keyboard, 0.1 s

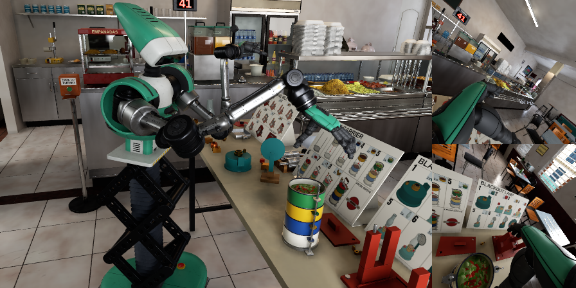R 309 333 852, 0 100 0, 93 0 -37, 96, tips 15 -26 115, 21 119 116, 4 120 117, -12 121 113, -28 116 94. L 210 114 1555, 97 17 18, 15 22 -97, 96, tips 15 12 123, 21 -106 124, 4 -106 125, -13 -107 122, -28 -104 102. Base. Camera 646, 1 35 94, 100 -2 0

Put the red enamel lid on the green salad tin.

B -3 10 1.7
